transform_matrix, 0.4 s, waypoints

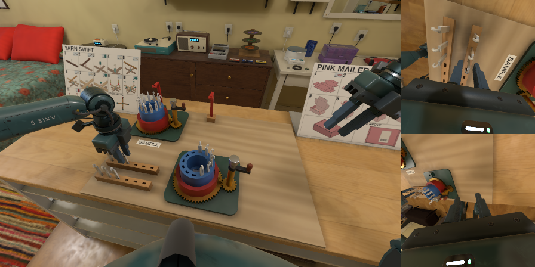R 385 -367 245, 5 38 -92, -24 -89 -38, 34. L 493 210 75, -1 0 -100, 95 -30 -1, 24. Base. Head -6 43. Camera 112 -8 510, 73 -7 -68, -10 -100 0
right matrix: 0.970 -0.239 0.054 0.385 -0.241 -0.892 0.383 -0.367 -0.044 -0.385 -0.922 0.245; gripper: 0.034
left matrix: 0.298 0.955 -0.010 0.493 0.955 -0.298 -0.002 0.210 -0.005 -0.009 -1.000 0.075; gripper: 0.024
base: 0.000 0.000 0.000
head: -0.099 0.749

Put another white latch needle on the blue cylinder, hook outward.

right matrix: 0.970 -0.237 0.053 0.385 -0.239 -0.892 0.383 -0.367 -0.043 -0.384 -0.922 0.245
left matrix: 0.297 0.955 -0.010 0.493 0.955 -0.297 -0.002 0.210 -0.005 -0.009 -1.000 0.075; gripper: 0.000
head: -0.097 0.750
